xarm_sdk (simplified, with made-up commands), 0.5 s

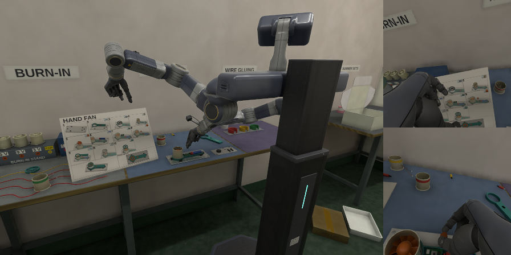R 419 205 63, 12 40 -91, 97 -26 1, 1, tips 16 34 125, 16 57 126, 7 44 67, -10 42 60, -22 40 54. L 395 523 357, 15 -34 -93, -91 -41 0, 37, tips 15 -11 124, 15 -82 126, 7 -44 74, -10 -40 66, -21 -39 60. Base. Camera -554 615 533, 86 -39 -32, -40 -91 1
right.set_servo_cartesian([419.5, 204.6, 63.2, 179.1, -24.7, 75.5])
right.set_gripper_position(8)
right.move_thumb(15.8, 34.2, 124.7)
right.move_index(16.3, 56.6, 125.8)
right.move_middle(6.8, 43.6, 67.3)
right.move_ring(-9.9, 41.8, 59.9)
right.move_little(-21.6, 40.3, 54.2)
left.set_servo_cartesian([395.3, 523.3, 357.5, 179.9, -21.9, -66.0])
left.set_gripper_position(326)
left.move_thumb(14.9, -11.2, 124.4)
left.move_index(14.7, -82.4, 125.7)
left.move_middle(6.6, -43.7, 73.7)
left.move_ring(-9.8, -40.0, 65.8)
left.move_little(-21.5, -39.0, 59.6)
base.move(0.0, 0.0, 0.0)

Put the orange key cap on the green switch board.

right.set_servo_cartesian([392.5, 217.4, 55.2, 180.1, -24.9, 75.1])
right.set_gripper_position(0)
right.move_thumb(16.0, 39.2, 123.4)
right.move_index(17.0, 51.4, 123.4)
right.move_middle(6.8, 43.5, 67.3)
right.move_ring(-10.0, 42.0, 59.6)
right.move_little(-21.0, 40.4, 53.6)
left.set_servo_cartesian([395.4, 523.4, 357.5, 179.9, -21.9, -66.0])
left.set_gripper_position(329)
left.move_thumb(15.0, -10.9, 124.4)
left.move_index(14.7, -82.6, 125.7)
left.move_middle(6.6, -44.0, 73.5)
left.move_ring(-9.8, -40.0, 65.6)
left.move_little(-21.6, -39.1, 59.2)
base.move(0.1, 0.1, 0.0)
